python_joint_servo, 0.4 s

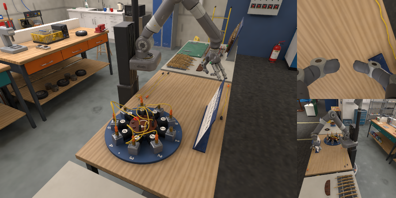R joints 2 28 7 110 -19 50 40, 570 29 1041, 0 -2 -100, 72 -69 1, 24, tips 0 -25 158, 30 124 157, 0 22 160, -30 125 157. Torso joints 869. Base. Camera 422 -1298 1644, -21 80 -56, 97 25 0
arm.servo_j([0.032, 0.482, 0.118, 1.917, -0.333, 0.868, 0.690])
arm.gripper.move(0.024)
arm.move_thumb(0.000, -0.025, 0.158)
arm.move_index(0.030, 0.124, 0.157)
arm.move_middle(0.000, 0.022, 0.160)
arm.move_ring(-0.030, 0.125, 0.157)
torso.move(0.869)
base.move(0.000, 0.000, 0.000)

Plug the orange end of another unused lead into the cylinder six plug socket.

arm.servo_j([-0.041, 0.679, 0.182, 1.685, -0.426, 0.907, 0.638])
arm.move_thumb(0.000, -0.024, 0.158)
arm.move_index(0.030, 0.125, 0.157)
arm.move_middle(0.000, 0.022, 0.161)
